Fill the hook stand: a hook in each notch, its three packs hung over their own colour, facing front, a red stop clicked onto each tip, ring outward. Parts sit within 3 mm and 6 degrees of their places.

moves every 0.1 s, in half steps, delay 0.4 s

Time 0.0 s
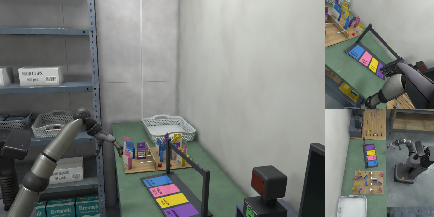C515 R443620515500600500599500512081t513490603i518589604m503590605r489590602e383630476

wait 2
Ri501500500r500491501
Rm501500500r500464495
Ri502500500m502500500r502447473
Rr502458456
Rr502482464
Rr501497482
Rr500499494
Rr500500495
R498498501r500500497
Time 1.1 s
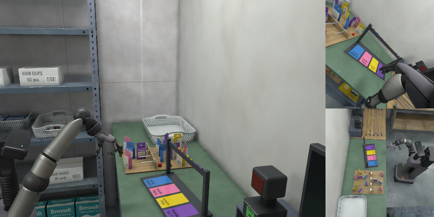C515 R443620515500600500599500512081t513490603i520589604m505590605r491534568e383630476

R498492501e500494500
R498484501e500486500
R501476502e500476500
R501468502e500466500
R501460502e499458498
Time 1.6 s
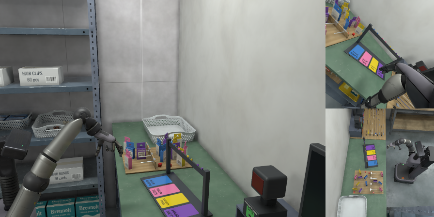C515 R443620515500600500599500512081t513489603i520589604m505590605r492534556e383630476

R498450501e500452500
R498442501e504452511
R498434501e512462538
R501434502e515468548
R501436502e511462536
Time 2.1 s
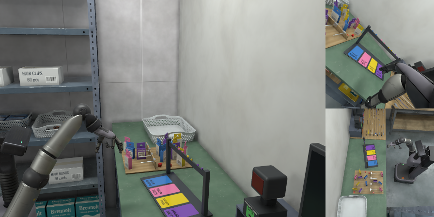C515 R443614515500600500599500512081t513489603i520589604m505590605r492534556e383623476

R499438503e505452519
R498440501e501442502
R498440501e499440498
R500438500e501444504
R500438500e501442504
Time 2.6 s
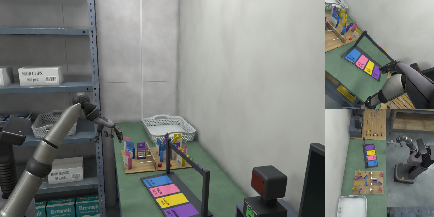C515 R443602515500600500599500512081t513489603i520589604m505590605r492534556e385615483

R500438500e501442504
R498438501e501440502
R498440501e497436492
R499440503e500442500
R499440503e497438492
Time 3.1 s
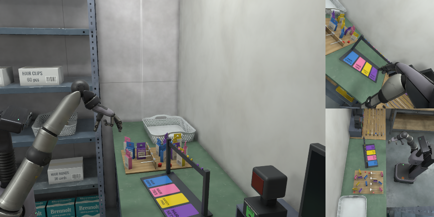C515 R443589515500600500599500512081t513489603i520589604m505590605r492534556e385604483

R499438503e501442502
R500438500e501440502
R500440500e499438496
R500438500e501442502
R498440501e497438492
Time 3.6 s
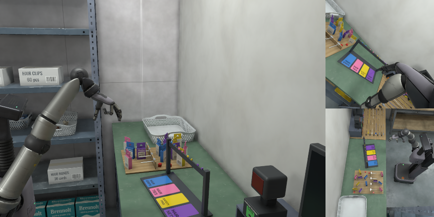C515 R443579515500600500599500512081t513489603i520589604m505590605r492534556e385594483

R498438501e501444504
R499438503e501442504
R499436503e502442506
R499436503e501440502
R498438501e499438498
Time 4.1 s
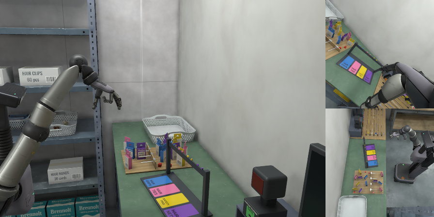C515 R443567515500600500599500512081t513489603i520589604m505590605r492534556e385582483

R500438500e499440498
R500440500e497436492
R500438500e500442500
R498440501e498438494
R498440501e501442502
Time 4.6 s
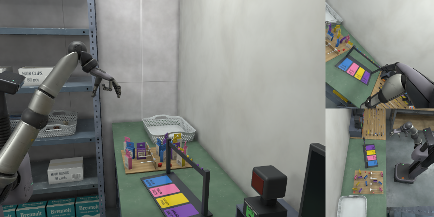C515 R443554515500600500599500512081t513489603i520589604m505590605r492534556e385570483

R499440503e499442498
R499440503e500440500
R499440503e499440498
R500440500e499440498
R500440500e499440498
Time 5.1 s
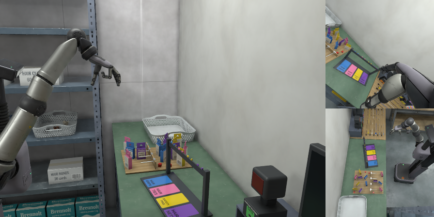C515 R443541515500600500599500512081t513489603i520589604m505590605r492534556e385555483

R498442501e493432481
R498448501e488424462
R498456501e486424454
R498466501e490442467
R498474501e494462483
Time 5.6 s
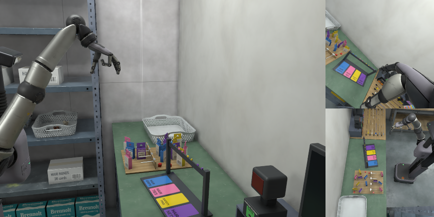C515 R443531515500600500599500512081t513489603i520589604m505590605r492534556e385545482

Re498482494
hold
hold
hold
hold
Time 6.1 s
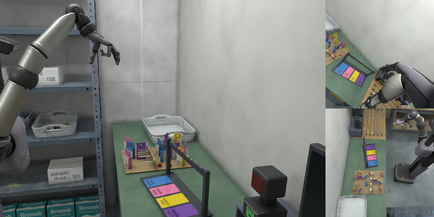C515 R443522515500600500599500512081t513489603i520589604m505590605r492534556e383532476

B503505501
B508513503
B514523505
R505500515 B519532506
B524541508
B528547510
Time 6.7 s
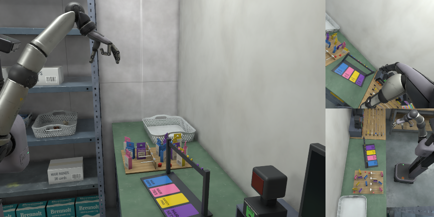C515 R443521515500600501599500512081t513489603i520589604m505590605r492534556e384532479

B531552511
B533556511
B535558512
B535559512
B534557512
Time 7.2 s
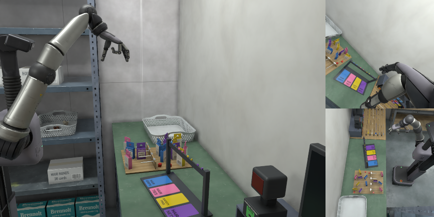C515 R452521541500600500599500515081t513489603i520589604m505590605r492534556e395532505

B532554511
B530550510
B526544509
B522536508
B517528506
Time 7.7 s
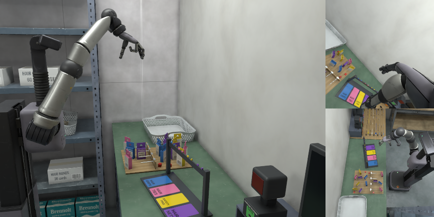C515 R464521576500600500598500519081t513489603i520589604m505590605r492534556e406532533

B511519504
B505509502
hold
hold
hold
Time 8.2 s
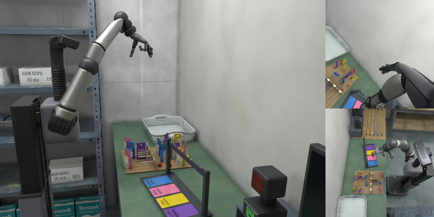C515 R472521606500600500597500522081t513489603i520589604m505590605r492534556e415532561

hold
hold
hold
hold
hold
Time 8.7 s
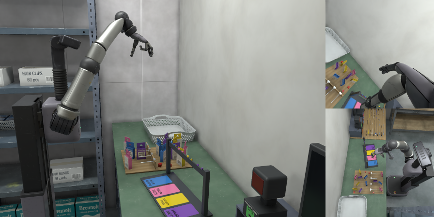C515 R472521606500600500597500522081t513489603i520589604m505590605r492534556e416532562

R500498500
R504498501499502496500
R513496500499506492500
R523494498499512485500
R533490497501516478500
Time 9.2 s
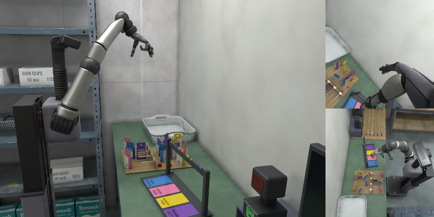C515 R472521606500600500597500522081t513489603i520589604m505590605r492534556e416532562

R543486495501520472500
R553478494500522464500
R559472494499524456500e502498493
R565462491498524448500e501498491
R568454495498522441500e500496487
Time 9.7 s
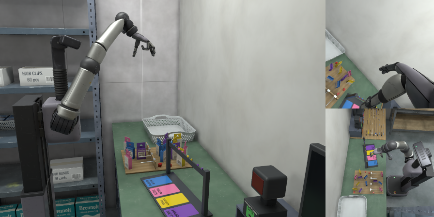C515 R475521606506600500598494518081t513489603i520589604m505590605r492534556e416532562

R567442497495518434500e498496488
R563430503494514425500e497494486
R553422513490506421500e497494486
R544416527487496417500e495494485
R530414547480486416500e495494485
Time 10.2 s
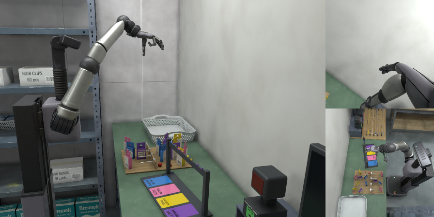C515 R488515604535594496594465502081t513489603i520589604m505590605r492534556e415532561

R514418567476474415500e495494485
R495430591466462419500e496494482
R477452613458450424500e495494481
R458484632448438434500e495494481
R445524647440430445500e496496482
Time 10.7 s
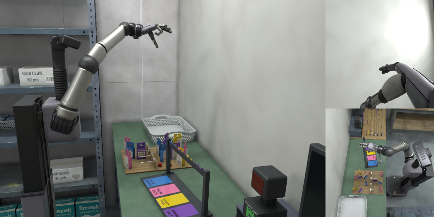C515 R500499606577562489563422503081t513489603i520589604m505590605r492534556e415531558

R433572656433422462500e499498485
R428618660435416485500e508502493
R425658657441414513500e518508504
R426682643450418539500e531516514
R431692622458430560500
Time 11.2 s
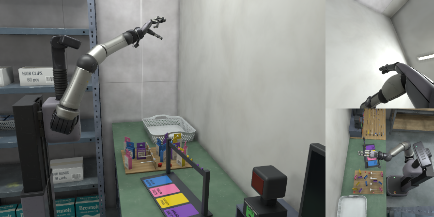C515 R496490632598513513505411545081t513489603i520589604m505590605r492534556e414529555

R435692598461444576500e540528528
R440688575462460584500e541532530
R446684551459476587500e541534530
R454678531457492586500e539534531
R460670514454506580500e536534529
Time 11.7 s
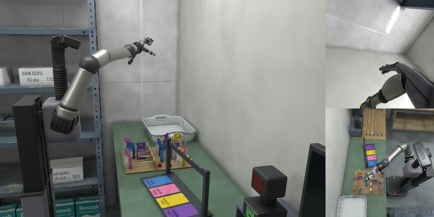C515 R482518660578533553484429568081t513489603i520589604m505590605r492534556e417531557

R468660501454518574500e534534528
R479648488454530568500e531536527
R486636479456540561500e529536528
R495622474460550553500e527536527
R501608472464556543500e524534525
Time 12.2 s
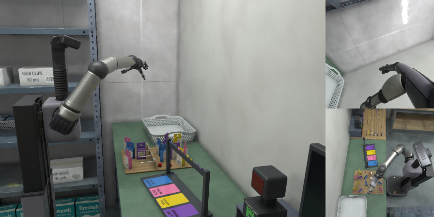C515 R471556671535581547507447585081t513489603i520589604m505590605r492534556e425537563

R508594469469560532500e521532524
R513582470473562525500e521532522
R517570470477562519500e518530521
R518558472483562511500e516530520
R518550474487560505500e513528519
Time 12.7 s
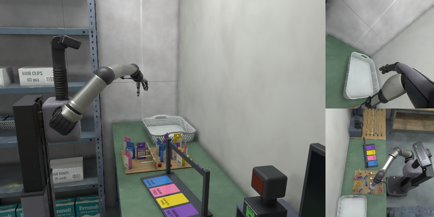C515 R467584666505599516546484587081t513489603i520589604m505590605r492534556e431544568

R520540478492556501500e512526515
R520532480495552498500e512522515
R519524482496546495500e509520514
R518520485498540494500e507518512
R515516488500534494500e506516511
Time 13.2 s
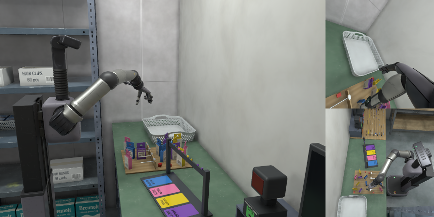C515 R470600660495600500581504558081t513489603i520589604m505590605r492534556e435552573

R511512490500528494500e505514507
R508506493501522496500e504510505
R506504494501516496500e501506504
hold
hold
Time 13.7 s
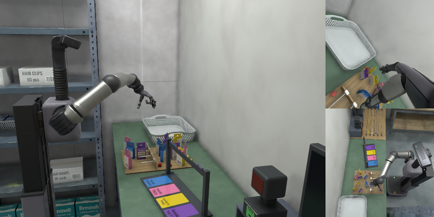C515 R474604656497600499594503534081t513489603i520589604m505590605r492534556e436555575

hold
hold
hold
hold
hold
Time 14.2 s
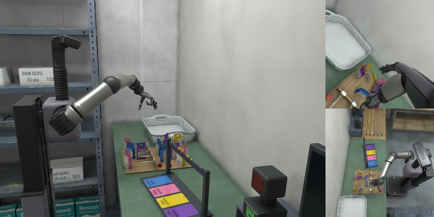C515 R476606655500600500597500523081t513489603i520589604m505590605r492534556e437556575

R496498501
hold
hold
R497498499
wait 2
R498516501t500504501i500494501m500496500
R498540501t500512501i500485501m500488500
R498578501m500488500
R500612500t500512500i500489500m500488500e520538508
R500640500t500511500i500489500m500488500e522550513
R497654499t500513500i500488500m500488500e522560520
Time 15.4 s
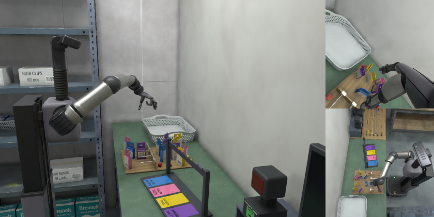C515 R475607655500600500597500523076t513494604i520581606m505585605r492534556e437556576

R497658499t500513500i500488500m500488500e518564526
R497652499t500511500i500489500m500488500e514568527
R496634499t500510500i500494500m500492500e513570523
R497612499t500503500i500496500m500495500e514570516
R498584501t500503500m500497500e513560506
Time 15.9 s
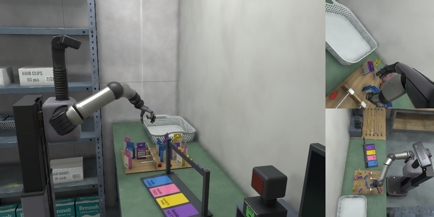C515 R476634655500600500597500523038t513513605i520562606m505565605r492534556e440566579

R499560498t500503499i500497499m500497499
R498536501t501513497i499493498m500493498r500500498
R497522499t500503499i500499499m500498499r500500499
R498510501t501508498i500497499m500496499r500500498
Rt499495501i501504501m500503501r500500501
